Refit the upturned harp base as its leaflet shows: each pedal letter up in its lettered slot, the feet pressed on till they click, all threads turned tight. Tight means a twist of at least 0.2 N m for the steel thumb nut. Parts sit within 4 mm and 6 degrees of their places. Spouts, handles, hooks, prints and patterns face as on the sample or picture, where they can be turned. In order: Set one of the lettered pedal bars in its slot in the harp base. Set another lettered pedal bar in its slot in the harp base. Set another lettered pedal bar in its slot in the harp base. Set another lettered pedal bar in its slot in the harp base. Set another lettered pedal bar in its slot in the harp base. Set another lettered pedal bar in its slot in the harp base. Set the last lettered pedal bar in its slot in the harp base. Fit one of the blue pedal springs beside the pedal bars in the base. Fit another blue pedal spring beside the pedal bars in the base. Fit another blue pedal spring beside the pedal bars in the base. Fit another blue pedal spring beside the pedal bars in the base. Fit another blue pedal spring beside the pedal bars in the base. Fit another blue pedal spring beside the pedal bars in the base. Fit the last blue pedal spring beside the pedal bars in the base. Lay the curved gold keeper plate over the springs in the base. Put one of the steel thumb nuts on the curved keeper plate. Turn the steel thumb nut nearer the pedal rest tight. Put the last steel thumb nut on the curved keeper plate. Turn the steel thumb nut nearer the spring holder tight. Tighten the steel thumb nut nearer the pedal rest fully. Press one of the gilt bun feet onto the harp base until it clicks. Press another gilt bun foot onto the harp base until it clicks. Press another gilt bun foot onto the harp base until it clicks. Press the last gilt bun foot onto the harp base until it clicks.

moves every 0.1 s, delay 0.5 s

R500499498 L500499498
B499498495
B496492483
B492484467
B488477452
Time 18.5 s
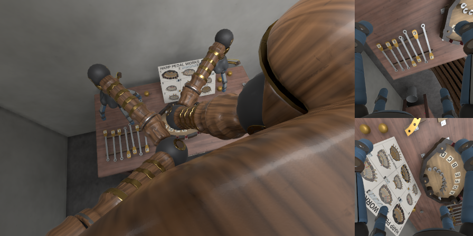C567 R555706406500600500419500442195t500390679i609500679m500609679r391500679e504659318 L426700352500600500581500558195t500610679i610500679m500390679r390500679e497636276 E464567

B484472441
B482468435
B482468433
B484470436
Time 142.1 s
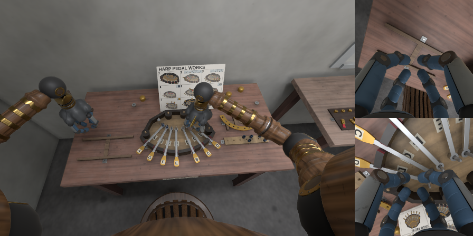C558 R531700363499600501469499595028t500476679i524500679m500524679r476500679e616643307 L387684355500600500522500598027t500523679i523500679m500477678r476500679e342611260 E496558

R552504492
R552504492
R551504492499501499500
R551504493499502499500
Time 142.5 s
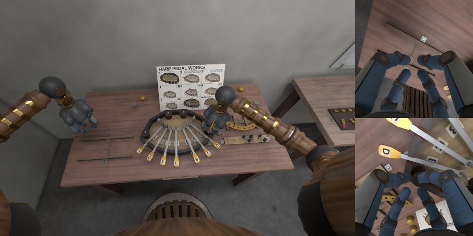C558 R554701361500600500470499596028t500476679i524500679m500524679r476500679e631640293 L387684355500600500522500598027t500523679i523500679m500477678r476500679e342611261 E496558

R550505493
R551508492500501500500
R549511492
R544517493500501500500e509492481
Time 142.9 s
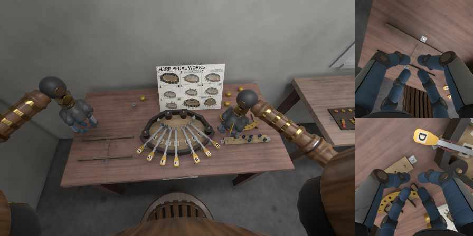C558 R576704358499600501472499596028t500476679i524500679m500524679r476500679e642635279 L387684355500600500522500598027t500523679i523500679m500477678r476500679e342611261 E496558

R536522495500501499500e505496487
R521522497500501499500e499502493
R508518498e497504498
R501510499
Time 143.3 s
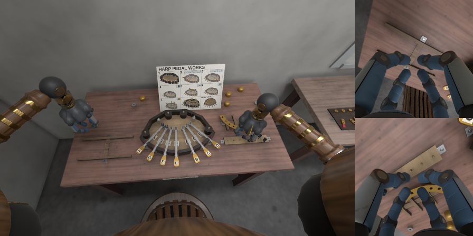C558 R598707355499600500474500597028t500476679i524500679m500524679r476500679e650630266 L387684355500600500522500598027t500523679i523500679m500477678r476500679e342611261 E496558

hold
hold
hold
R499504499
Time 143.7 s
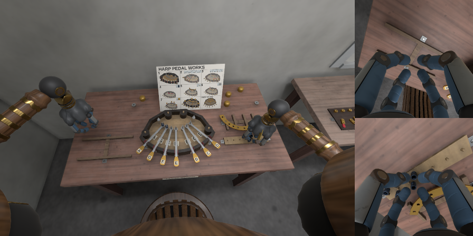C558 R611716353500600500475500597028t500476679i524500679m500524679r476500679e652628259 L387684355500600500522500598027t500523679i523500679m500477678r476500679e341611261 E496558

R499509499
R499511499
R500511499
R500511499501500500500
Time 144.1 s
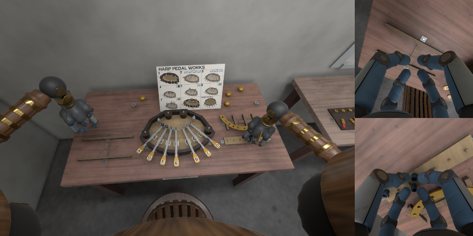C558 R611718353500600500475500597028t500476679i524500679m500524679r476500679e651629258 L387684355500600500522500598027t500523679i523500679m500477678r476500679e342611261 E496558

R500509499
R500505499
hold
Rr498501501
